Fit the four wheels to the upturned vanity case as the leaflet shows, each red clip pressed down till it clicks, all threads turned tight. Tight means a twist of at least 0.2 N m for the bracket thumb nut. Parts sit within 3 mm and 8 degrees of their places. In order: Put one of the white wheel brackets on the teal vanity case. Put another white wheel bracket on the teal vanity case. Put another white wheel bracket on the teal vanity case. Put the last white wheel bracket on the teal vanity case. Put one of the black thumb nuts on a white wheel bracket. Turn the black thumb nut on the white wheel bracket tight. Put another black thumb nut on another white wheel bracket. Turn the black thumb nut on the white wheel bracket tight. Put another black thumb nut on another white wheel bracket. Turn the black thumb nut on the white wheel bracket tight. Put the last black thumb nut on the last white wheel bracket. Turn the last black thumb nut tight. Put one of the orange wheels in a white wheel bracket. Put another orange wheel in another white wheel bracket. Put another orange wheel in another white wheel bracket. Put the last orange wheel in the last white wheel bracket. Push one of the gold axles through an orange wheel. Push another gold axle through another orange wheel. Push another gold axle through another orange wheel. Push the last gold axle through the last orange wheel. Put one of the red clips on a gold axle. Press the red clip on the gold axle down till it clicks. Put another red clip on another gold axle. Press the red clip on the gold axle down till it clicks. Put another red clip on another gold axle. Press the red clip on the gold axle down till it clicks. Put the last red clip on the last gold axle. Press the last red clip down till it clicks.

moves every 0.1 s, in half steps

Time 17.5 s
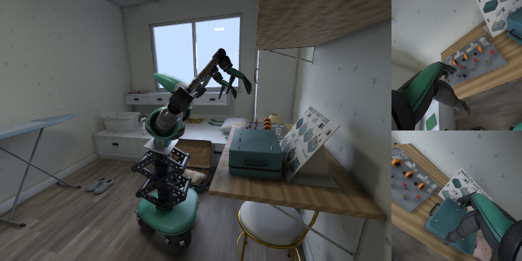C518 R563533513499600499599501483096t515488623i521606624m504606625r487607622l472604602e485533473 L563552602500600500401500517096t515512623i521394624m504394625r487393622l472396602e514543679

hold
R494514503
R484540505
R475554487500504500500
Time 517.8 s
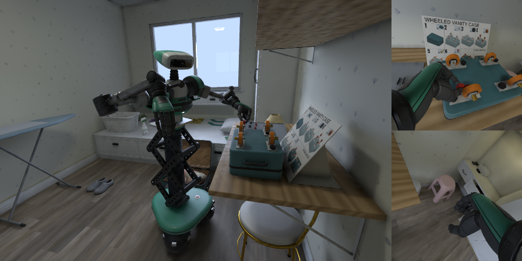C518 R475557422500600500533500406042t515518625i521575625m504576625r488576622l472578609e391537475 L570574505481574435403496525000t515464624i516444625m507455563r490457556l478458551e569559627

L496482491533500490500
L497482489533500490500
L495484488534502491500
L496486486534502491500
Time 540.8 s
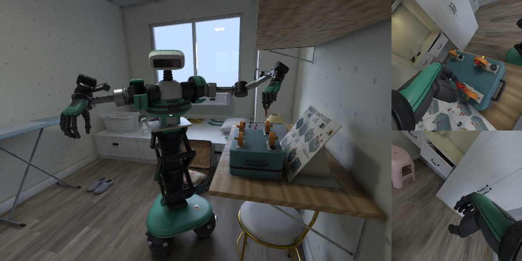C518 R387557425500600500481500402042t515518625i521575625m504576625r488576622l472578609e341537512 L597551493500600500571499571005t515466624i516438625m507455563r490458556l478459551e582535576

L471468411500472500500
L470470409498472499500
L469476406498474499500
L469484406498474499500
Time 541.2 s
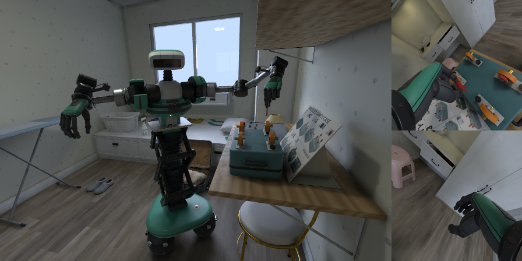C518 R387557425500600500482500402042t515518625i521575625m504576625r488576622l472578609e341537512 L591545475500600501557499582005t515466624i516438625m507455563r490458556l478459551e578531561

L470494404500472500500e472478439
L469510406500472500500
L471526411498472499500
L477550428498474499500
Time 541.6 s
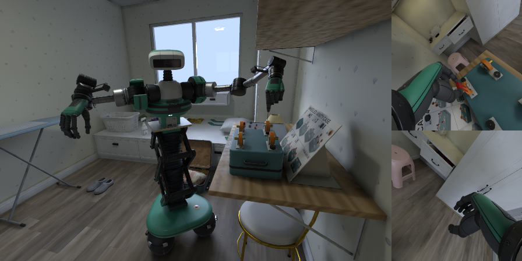C518 R387557425500600500481500402042t515518625i521575625m504576625r488576622l472578609e341537512 L584546453500600501537499593005t515466624i516438625m507455563r490458556l478459551e572528548

L486568451498478499500
L494564474498486499500
L500548491498494499500
L500526500
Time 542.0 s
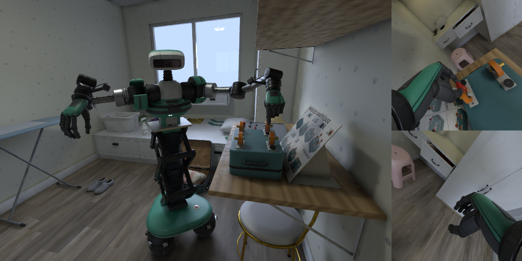C518 R387557425500600500482500402042t515518625i521575625m504576625r488576622l472578609e341537512 L582559445501600501527499596005t515466624i516437625m507455563r490458556l478459551e571534546

L499508502
hold
hold
hold
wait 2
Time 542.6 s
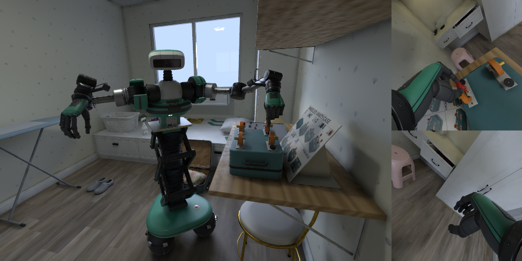C518 R387557425500600500482500402042t515518625i521575625m504576625r488576622l472578609e341537512 L582560446501600500527500596005t515466624i516438625m507455563r490458556l478459551e571535546

L501500503498498499500t504479492i504522491r500499499
L502504505495498493500t503481493i503521492
L501508510491498488500t503482494i503520493
L500508509491498488500t502483494i502519493
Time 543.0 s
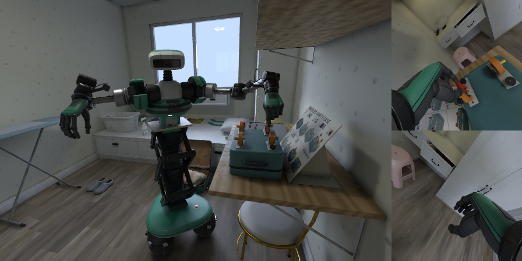C518 R387557425500600500482500402042t515518625i521575625m504576625r488576622l472578609e341537512 L582561446504600498526501597005t516467624i515438625m507455563r490457556l478459551e573536550

L499510506495498493500i503518493
L499510502
L500512500t501484495i503517494
L503510499
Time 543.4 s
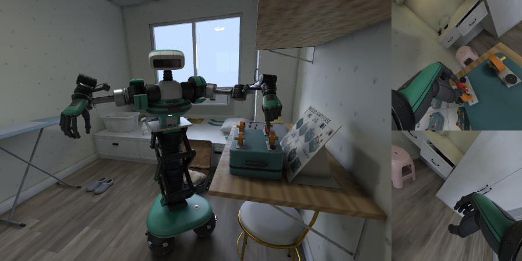C518 R387557425500600500482500402042t515518625i521575625m504576625r488576622l472578609e341537512 L582563447509599494525503597006t516467624i515438625m507455563r490457556l478459551e575538553

L504510500
L504508500i502516494
L505510498
L503510499
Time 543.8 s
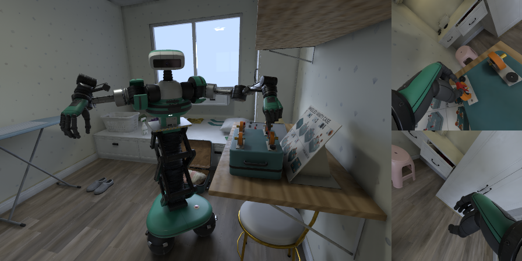C518 R387557425500600500482500402042t515518625i521575625m504576625r488576622l472578609e341537512 L583566447509599494525503597006t516468624i515438625m507455563r490457556l478459551e574539553

L500510500
L500510500
L502512501
L502510501
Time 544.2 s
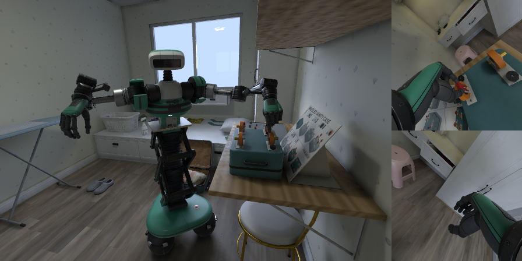C518 R387557425500600500482500402042t515518625i521575625m504576625r488576622l472578609e341537512 L583568447509599494525503597006t516468624i515438625m507455563r490457556l478459551e575540553

L500510500
L500510500
L502512501
L502516501
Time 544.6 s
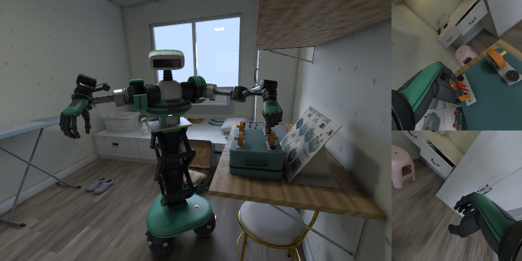C518 R387557425500600500482500402042t515518625i521575625m504576625r488576622l472578609e341537512 L583569446509599494525504597006t516467624i515438625m507455563r490457556l478459551e575541553

hold
L502500501500500500500
L504498502
hold
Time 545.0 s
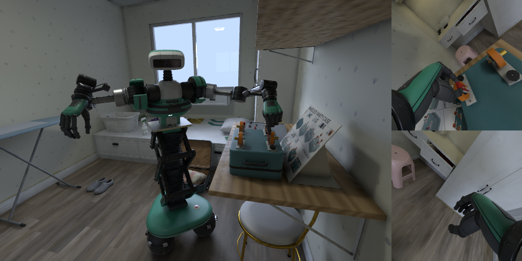C518 R387557425500600500482500402042t515518625i521575625m504576625r488576622l472578609e341537512 L583570446509599493525504597006t516466624i515437625m507455563r490457556l478459551e575541554

Lt501486495
hold
hold
L502482501503500506500
L502464501505500512500
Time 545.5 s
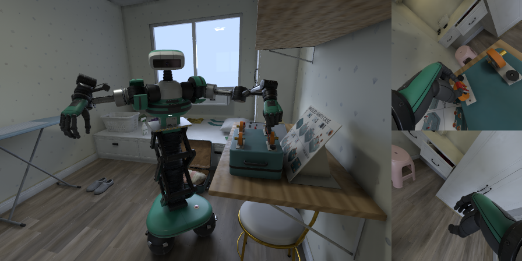C518 R387557425500600500482500402042t515518625i521575625m504576625r488576622l472578609e341537512 L584568447507600494525504597006t516466624i515437625m507455563r490457556l478459551e574540553

L500456500504500514500
L497462501503500511500
L497476501502500505500
L497490501501500503500
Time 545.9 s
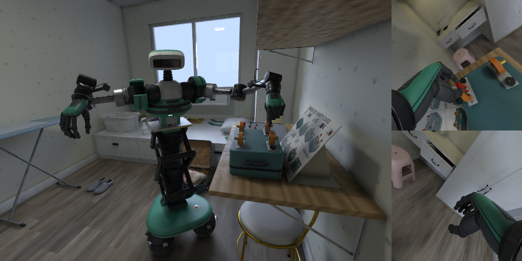C518 R387557425500600500482500402042t515518625i521575625m504576625r488576622l472578609e341537512 L583561447500600497524503597006t516467624i515437625m507455563r490457556l478459551e573537550

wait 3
L500500500
hold
hold
L497502501498502495500
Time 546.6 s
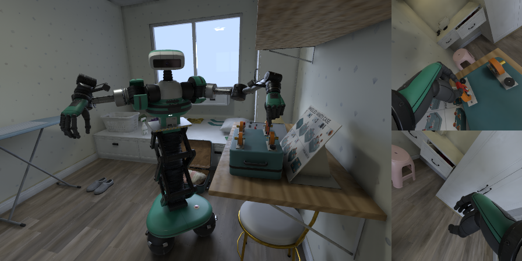C518 R387557425500600500482500402042t515518625i521575625m504576625r488576622l472578609e341537512 L583561447499600497524503597006t516467624i515437625m507455563r490457556l478459551e573537550

L493504501495506484500t500485495i503517494
L489506503494508478500
L494508503
L498510504498502495500
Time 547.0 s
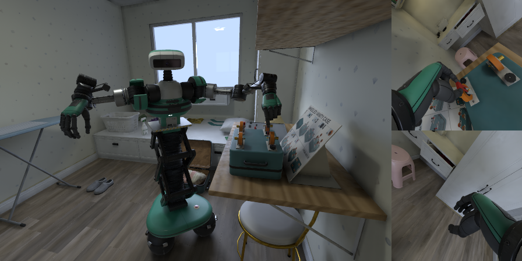C518 R387557425500600500482500402042t515518625i521575625m504576625r488576622l472578609e341537512 L582562447510599493529503596006t515467624i515437625m507455563r490457556l478459551e574538553

L500510500
L501510498
L503510499
L504510500
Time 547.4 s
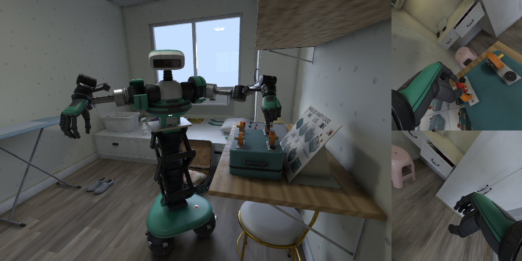C518 R387557425500600500482500402042t515518625i521575625m504576625r488576622l472578609e341537512 L582565447511599493529503596006t515467624i515437625m507455563r490457556l478459551e574539553

L505510498
L503510499
L502510501
L502510501
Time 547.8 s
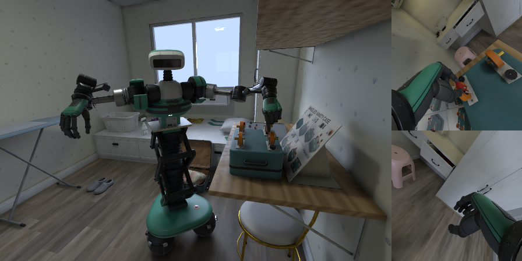C518 R387557425500600500482500402042t515518625i521575625m504576625r488576622l472578609e341537512 L583567447511599493529503596006t515467624i515437625m507455563r490457556l478459551e574540553

L500510500
L500510500
L500512500
L502512501
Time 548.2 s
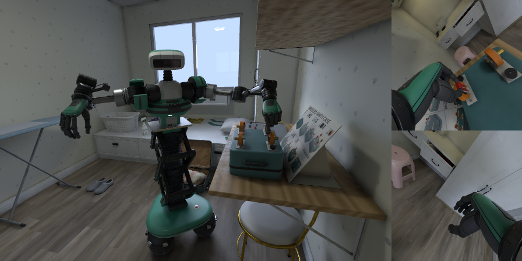C518 R387557425500600500482500402042t515518625i521575625m504576625r488576622l472578609e341537512 L583569447511599493529504596006t515467624i515437625m507455563r490457556l478459551e574541553

L502512501
L501514498
hold
L501500498
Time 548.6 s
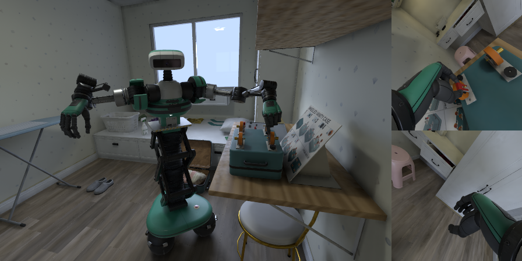C518 R387556425500600500482500402042t515518625i521575625m504576625r488576622l472578609e341537512 L583570447511599493529504596007t514469624i516439624m507455562r490457556l478459551e575542554

L499500497t503482495i502514496
hold
hold
hold
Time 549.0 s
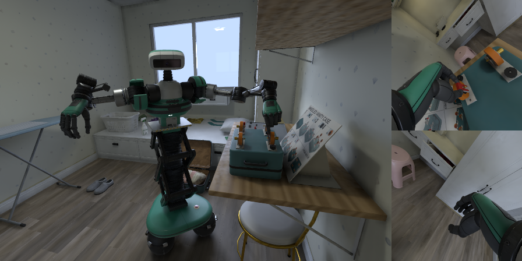C518 R387557425500600500482500402042t515518625i521575625m504576625r488576622l472578609e341537512 L583570447511599493529503596007t514468625i515439625m507455562r490457556l478459551e575542554

hold
L499490497502500505500
L501476498502500508500
L501468498501500510500
